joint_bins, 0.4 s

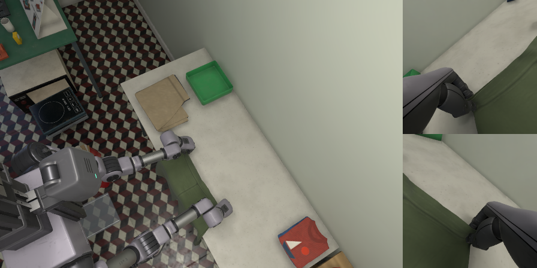R joints 28 -8 50 0 -48 -7, 604 -170 34, -11 3 -99, 98 18 -10, 0, tips 10 44 123, 21 50 126, 5 54 128, -11 47 121, -28 48 109. L joints 28 -7 51 0 -48 -7, 604 174 34, -11 -3 -99, -98 17 10, 0, tips 14 -38 125, 21 -51 126, 5 -51 127, -11 -47 122, -28 -48 109. Torso joints 598. Base. Camera 329 -290 1641, 23 30 -93, 87 -49 6

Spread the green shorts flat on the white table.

127 128 129 128 128 128 1 128 128 128 128 128 128 128 128 128 128 128 128 128 128 128 127 128 129 128 128 128 0 128 128 128 128 128 128 128 128 128 128 128 128 128 128 128 128 220 128 128
